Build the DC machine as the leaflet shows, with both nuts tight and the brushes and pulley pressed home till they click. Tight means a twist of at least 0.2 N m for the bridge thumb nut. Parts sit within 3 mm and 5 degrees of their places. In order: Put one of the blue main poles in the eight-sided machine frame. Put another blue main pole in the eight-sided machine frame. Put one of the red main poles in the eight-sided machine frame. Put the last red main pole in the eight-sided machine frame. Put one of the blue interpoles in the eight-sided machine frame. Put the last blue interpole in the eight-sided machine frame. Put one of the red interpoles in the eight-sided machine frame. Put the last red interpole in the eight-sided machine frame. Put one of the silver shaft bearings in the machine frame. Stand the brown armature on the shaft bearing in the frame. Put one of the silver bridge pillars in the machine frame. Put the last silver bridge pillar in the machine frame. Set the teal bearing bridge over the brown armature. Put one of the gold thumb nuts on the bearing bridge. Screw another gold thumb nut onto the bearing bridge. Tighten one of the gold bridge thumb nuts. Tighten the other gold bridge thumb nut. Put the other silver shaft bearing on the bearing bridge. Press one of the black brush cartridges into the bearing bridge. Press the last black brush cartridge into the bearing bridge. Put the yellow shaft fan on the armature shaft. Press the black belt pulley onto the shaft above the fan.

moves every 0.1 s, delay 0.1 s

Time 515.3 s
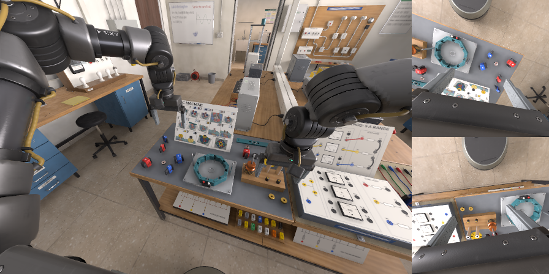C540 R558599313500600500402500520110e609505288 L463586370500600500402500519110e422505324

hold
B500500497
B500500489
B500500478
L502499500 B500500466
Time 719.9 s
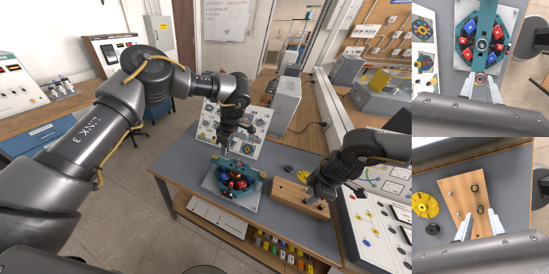C540 R606640316500600500454500411034e641541276 L525611354499600500449500414025e468525330

L533496487
L522504491
L511509496
L504507499
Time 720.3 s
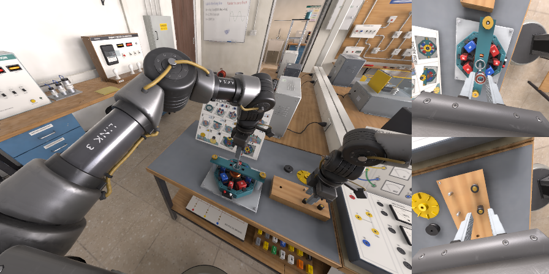C540 R606640316500600500454500411034e641541276 L537611349499600500449500414025e481526325

hold
hold
L499500499
hold
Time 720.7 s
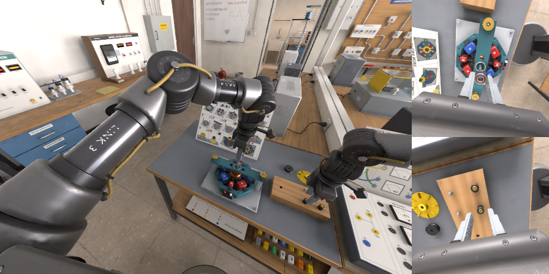C540 R606640316500600500454500411034e641541276 L538612349500600500449500414025e483527324

hold
L499504501
L499507501
L499508500
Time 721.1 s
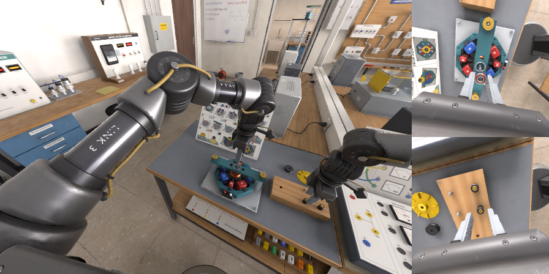C540 R606640316500600500454500411034e641541276 L537613349500600500449500414025e482527325

L499506500
L499505500500500499500
L500506500
L500508500
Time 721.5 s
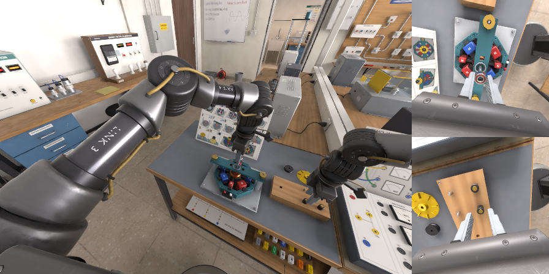C540 R606640316500600500454500411034e641541276 L537616349500600500449500414025e482529325

L500511500
L500514500
L500515500
L500516500
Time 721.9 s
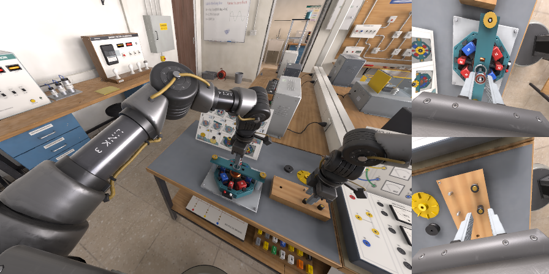C540 R606640316500600500454500411034e641541276 L537621349500600500449500414025e482532326

L500516500
L500516499
L500515499
L500512500
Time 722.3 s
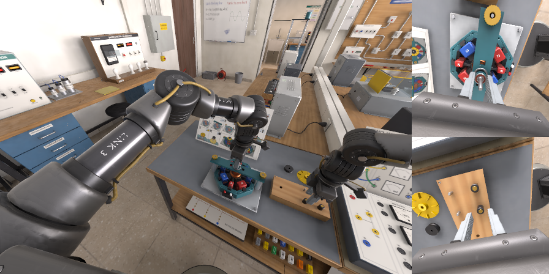C540 R606640316500600500454500411034e641541276 L537627349500600500449500414025e482537327

L500508500
hold
hold
L500505500
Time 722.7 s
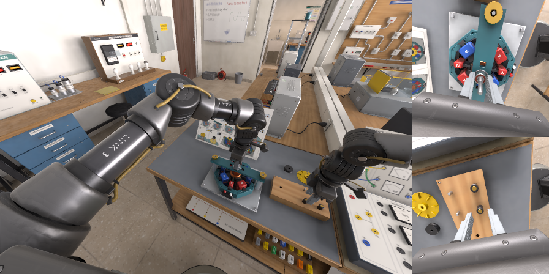C540 R607640316500600500454500411034e642541276 L537629349501600501449501414025e483539328

hold
hold
L500499500
L500492500
L500484500
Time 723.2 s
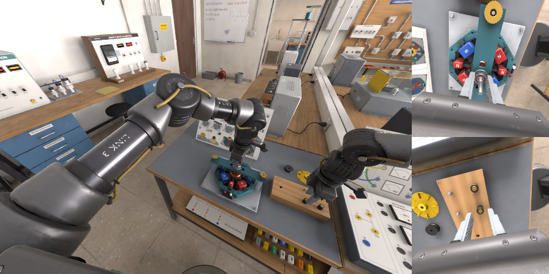C540 R606640316500600500454500411034e641541276 L537629349500600500449500414025e482538328

L500479499
L500478499
L500479499
L500480500
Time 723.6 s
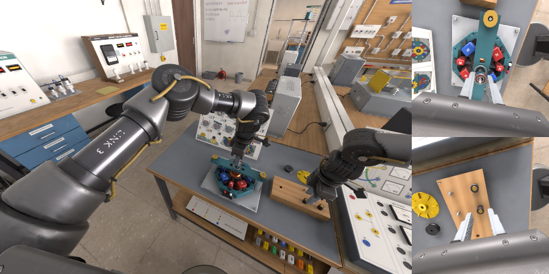C540 R606640316500600500454500411034e641541276 L537621349500600500449500414025e482534327

L500481500
L499481500
L499484500
L500490500
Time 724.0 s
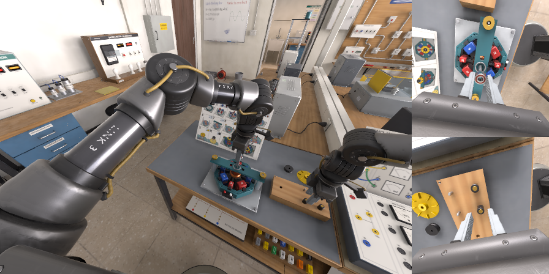C540 R606640316500600500454500411034e641541276 L537613349500600500449500414025e481528325

hold
hold
hold
hold
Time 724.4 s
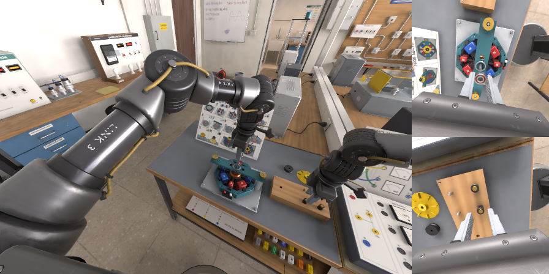C540 R606640316500600500454500411034e641541276 L537612349500600500449500414025e481527325

L499503499500500501500
L499506500
L500508500501500501500
L500509500
L499508499
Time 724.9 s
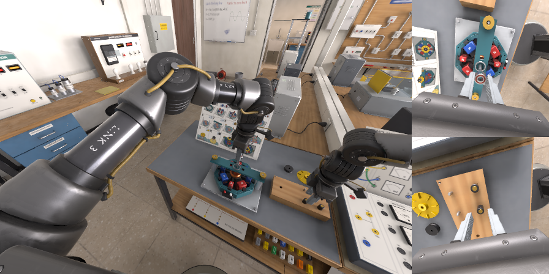C540 R606640316500600500454500411034e641541276 L537614349499600500449500414025e482528325

L499507500
L499508501
L500511500
L500514500
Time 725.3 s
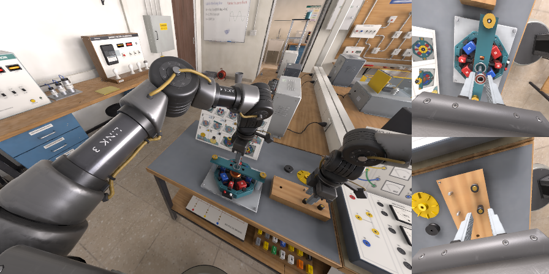C540 R606640316500600500454500411034e641541276 L537617349499600501449500414025e482530325

L500515500
L500515500
L500515499
L500515499
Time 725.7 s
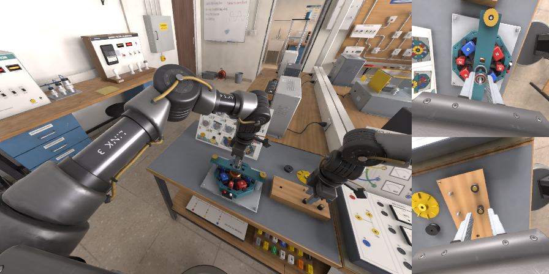C540 R606640316500600500454500411034e641541276 L537623349499600501449500414025e483534326

L500515500
L499512500
L500508500
L500504500
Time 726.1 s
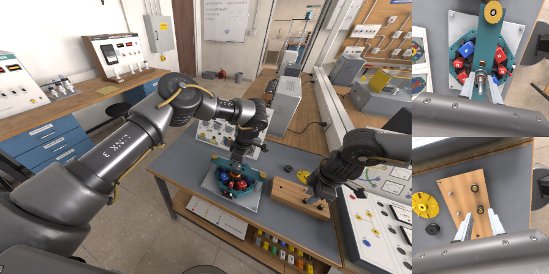C540 R606640316500600500454500411034e641541276 L537629349499600501449500414025e483538327

hold
hold
L500501499500500500510
L500501499500500500504
hold
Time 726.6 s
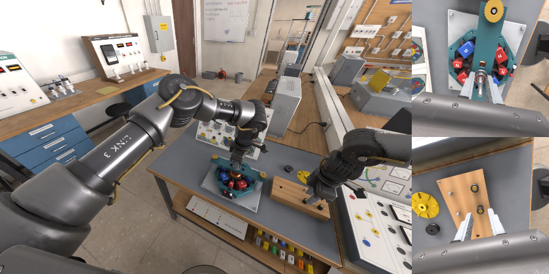C540 R606640316500600500454500411034e641541276 L537630349499600501449500414025e483539327

hold
hold
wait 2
R500505500 L500494500
R500510500 L500486500
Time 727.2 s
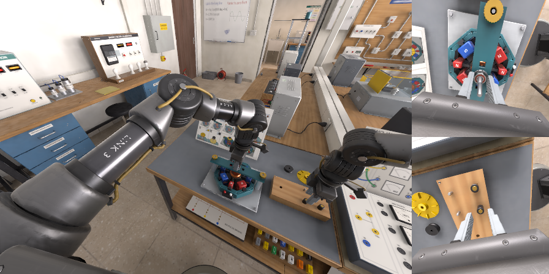C540 R606640316500600500454500411034e641541276 L537630349499600501449500414029e483538327

R500514499 L500477500
R500515499 L500472500
R499514499 L500470500
R499511500500500500466 L499471499
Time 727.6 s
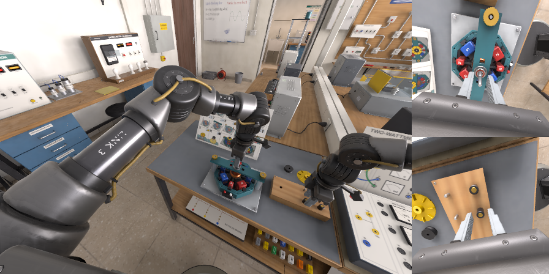C540 R607645316500600500454500411034e641544277 L537622349499600501449500414029e483533326

R500507500 L494471499
L488472497
L476479494
L464488490e461480509
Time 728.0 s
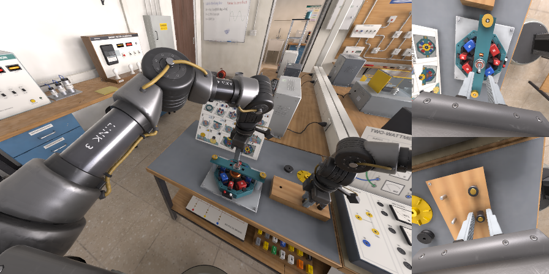C540 R606648316500600500454500411019e641546278 L535610348499600501449501414029e479525325

L455496488e453481510
L451499487499500500500e451485510
L455500488
L462500490
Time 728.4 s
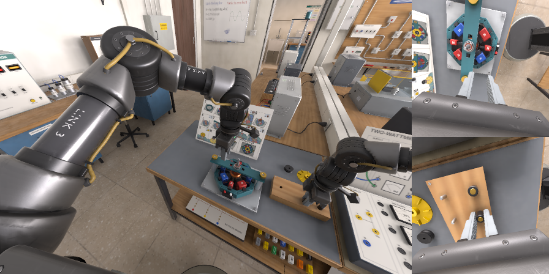C540 R606648316500600500454500411016e641546278 L518607344499600501449501414029e462517329

L471501492
R500500500 L479501494
L489500497
hold
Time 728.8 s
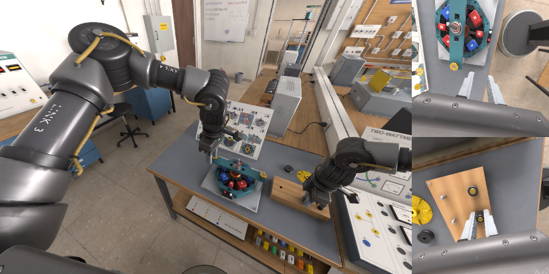C540 R607648316500600500454500411016e641546278 L506607340499600501449500414029e449516331

hold
hold
R500492500 L493499498
R500483500 L484498496
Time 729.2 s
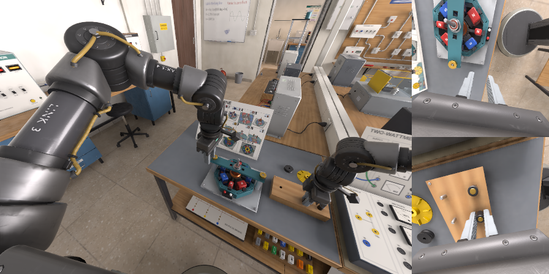C540 R606648316500600500454500411016e641546278 L505607340499600501449500414029e448516331

R499475500 L472497492
R498471500 L463496490
R496467501 L456495488
R492464503 L453494488
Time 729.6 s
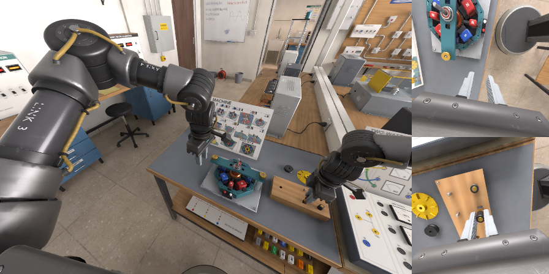C540 R606639316500600500454500411016e641541276 L495606338499600501449500414029e437515331

R481465509 L452494487e452493490
R470468514 L452495488e452494488
R462472518 L456499489499500500500e457498489
R458473520 L463503491
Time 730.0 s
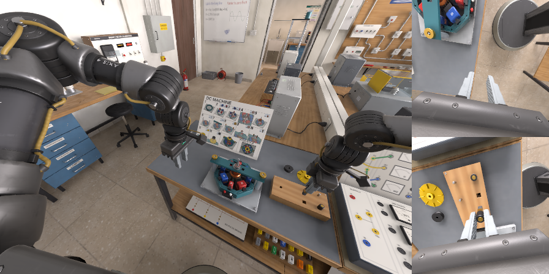C540 R597624320500600500454500411016e635531281 L473604332500600501449501414029e414513327

R456475521 L476507494
R457476520e461474524 L488510496
R458476520e459472521 L497508498
R457476521e459478520
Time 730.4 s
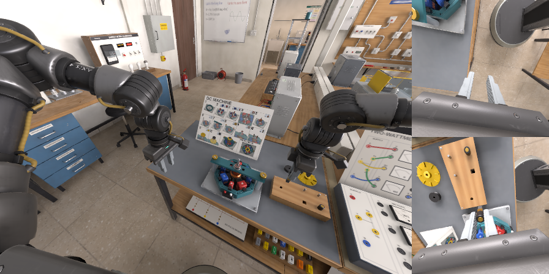C540 R582615328500600500454500411016e624525289 L465606330500600500449500414029e408515326

R455479521 L500500500
R455480522
R454483522
R453484522
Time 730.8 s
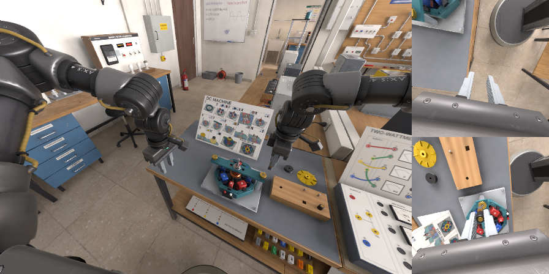C540 R564606336500600500454500411016e607518297 L465607330500600500449500414029e408515326

R453486521e449488513
R454488522e446485509
R458495520
R462504518
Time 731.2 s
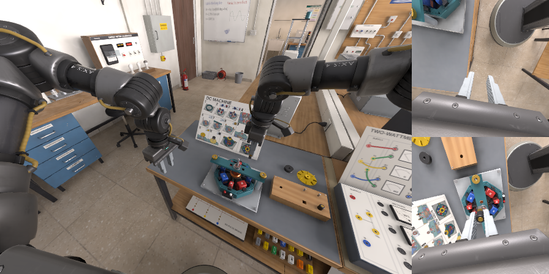C540 R545600345500600500454500411016e586513303 L465607330499600500449500414029e408515326

R472517513
R482526510
R490531506
R495532503
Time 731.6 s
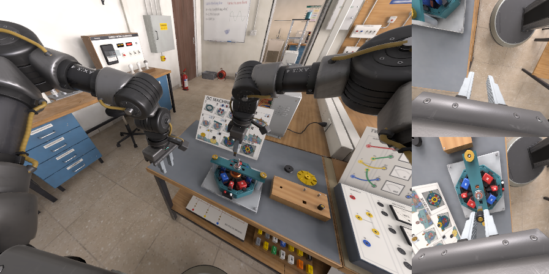C540 R532605351500600500454500411016e573518307 L465607330500600500449500414029e408515326

R498527500
R500521500
R501511500
R501504500
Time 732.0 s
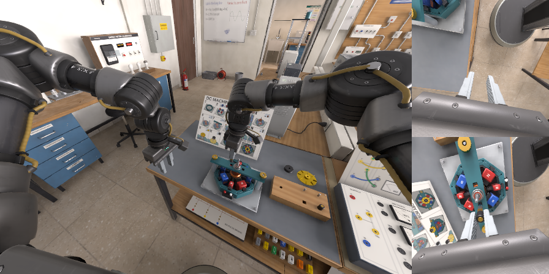C540 R531617352500600500454500411016e572526310 L465607330500600500449500414029e408515326

hold
hold
hold
R500504500500501500500
R500507499
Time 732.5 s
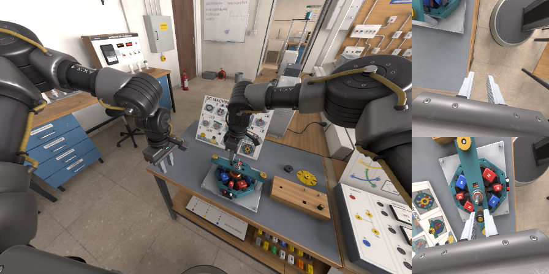C540 R531618352500600500454500411016e572527311 L465607330500600500449500414029e408515326

R500508499501501500500
R501506500
R501506500
R500507500
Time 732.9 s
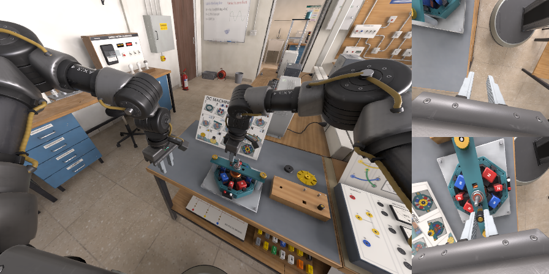C540 R531620352500600501453501412016e573528311 L465607330500600500449500414029e408515326

R500510500
R500515500
R500519500
R500517500
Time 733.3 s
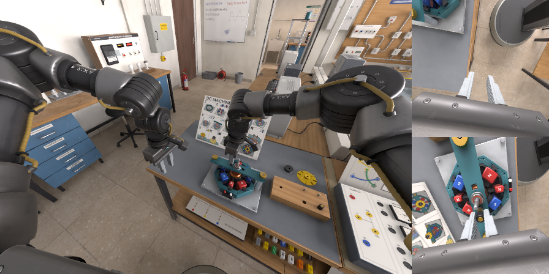C540 R531625352500600501453501412016e573531312 L465607330500600500449500414029e408515326

R500514500
R500510500
R500508500
R500511500
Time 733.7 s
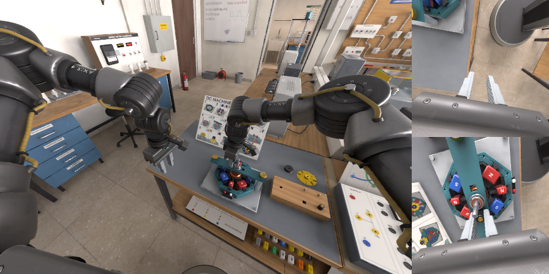C540 R531630352500600501453501412016e573535313 L465607330500600500449500414029e408515326

hold
hold
R500507500
R500503500
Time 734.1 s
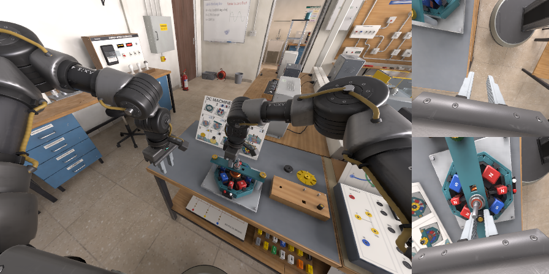C540 R531630353500600502453501412016e573536314 L465607330500600500449500414029e408515327

R500500500
R500497500
R500496500
hold
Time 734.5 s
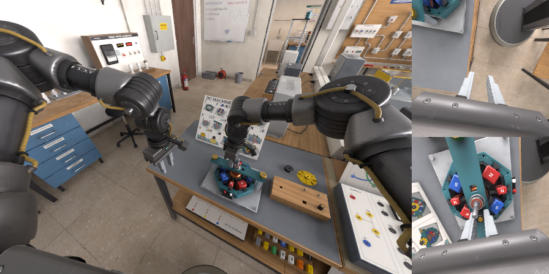C540 R531630352500600501453500412016e573535313 L465607330500600500449500414029e408515326

hold
R500496500500500500512
hold
hold
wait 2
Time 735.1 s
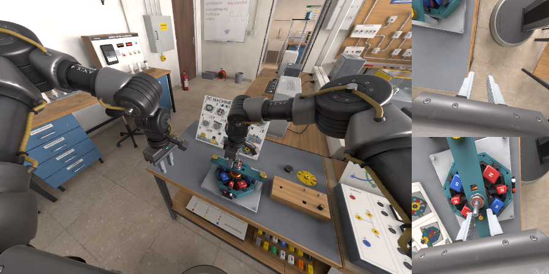C540 R531629352499600501453500412028e573535313 L465607330500600500449500414029e408515326

R500501500
hold
hold
hold
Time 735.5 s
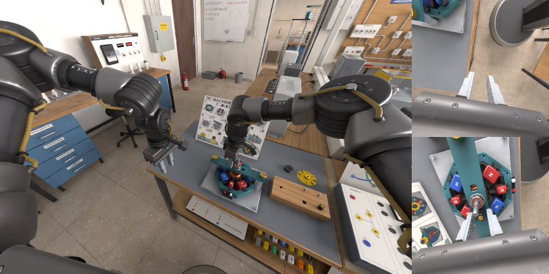C540 R531629352500600501453500412028e573535313 L465607330500600500449500414029e408515326

R500492500
R500483500
R501472499
R503466498
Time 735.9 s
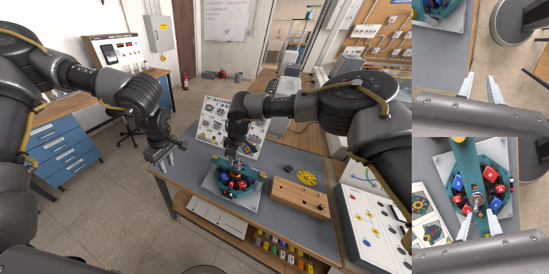C540 R531625352500600501453500412028e573533312 L465607330500600500449500414029e408515326

R509466495e508474491
R516472492500500500505
R526484488
R534495484
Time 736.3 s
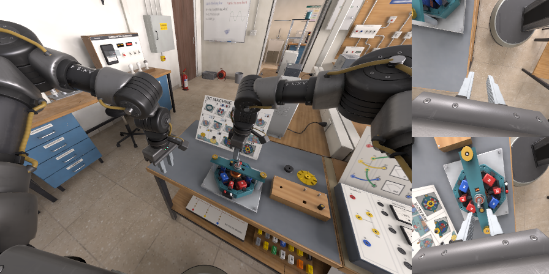C540 R536612350500600501453501412032e577523309 L465607330500600500449500414029e408515326

R543505480
R546510478
R547514477e545503486
R546514477
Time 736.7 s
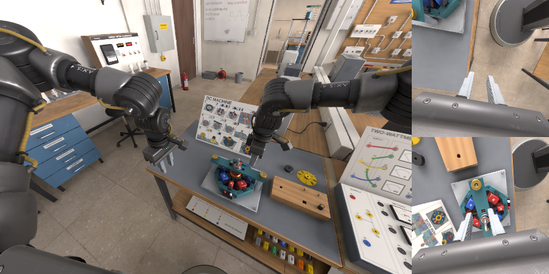C540 R555615341499600501453501412033e599522303 L464607330500600500449500414029e408515326

R547514477
R547515477
R547515478499499499500
R547515478e536506477
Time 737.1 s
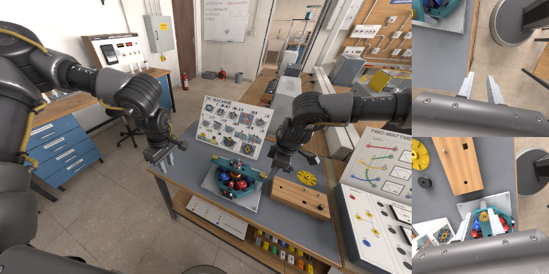C540 R572620332500600501453501412033e613525297 L465607330500600500449500414029e408515326

R546515478
R546514478
R546514477
R547514477
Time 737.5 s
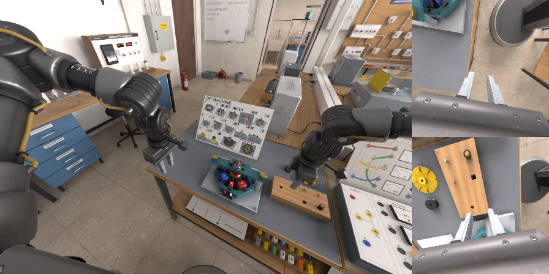C540 R591626323500600501454501411033e628528287 L465607330500600500449500414029e408515326

R546514478e534518467
R545515478
R543517479
R537518482
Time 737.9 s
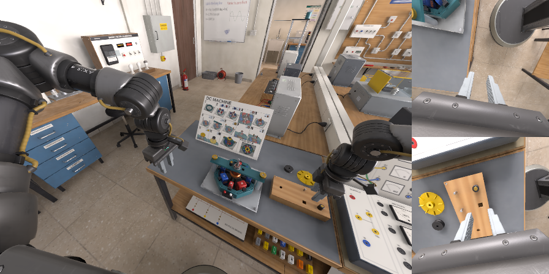C540 R610633314500600500454500411033e642535273 L465607330500600500449500414029e408515326

R525517489
R512515494
R504510498
hold
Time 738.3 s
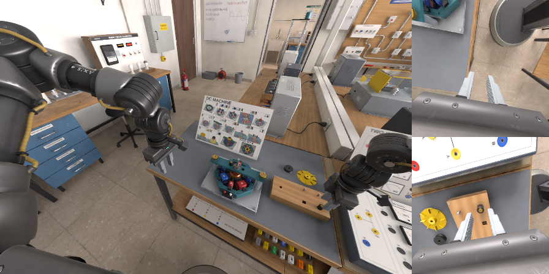C540 R619639310500600500454500411033e648541265 L464607330500600500449500414029e408515326

hold
hold
R500504500
R499509500e501509501
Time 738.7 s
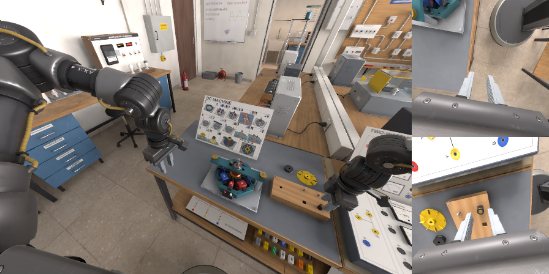C540 R619640310500600500454501411033e648541265 L465607330500600500449500414029e408515326

R499514500e501516502
R500516500e501519502
R500515500e501515501
R500512500
